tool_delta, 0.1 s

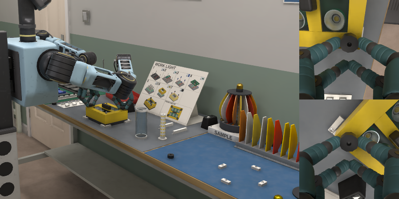R -116 528 1832, 0 100 0, -100 0 10, 19, tips 19 -17 131, 19 18 130, -19 6 127, -19 -6 127. L -293 528 1868, 0 100 0, -72 -1 -69, 19, tips 18 18 130, 19 -18 131, -19 -7 127, -19 5 127. Base. Camera 604, 1 26 97, 100 -2 0

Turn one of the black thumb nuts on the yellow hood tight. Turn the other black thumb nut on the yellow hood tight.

R503491499500500572485t500513495i501481492m500493497r500507497 L504489500501500573485t500487495i500519492m500507496r500493496 B500500500
